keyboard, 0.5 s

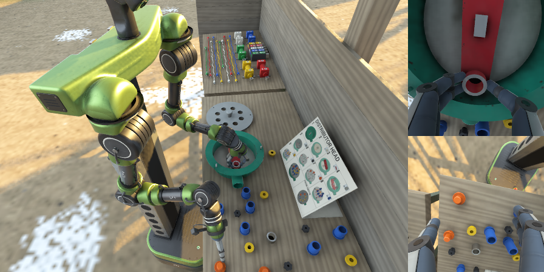R -17 904 313, 1 100 -1, -29 1 96, 126, tips 0 -75 146, 12 74 147, -12 74 147. L 107 988 728, -5 100 0, 100 5 3, 34, tips 0 25 144, 12 -26 146, -12 -26 147. Base. Camera 1888, -5 72 69, 100 7 0

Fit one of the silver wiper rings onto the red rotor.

L> d1 r15 w15 l1 z36 thumb 0 19 2 index 0 -21 0 middle 0 -18 0
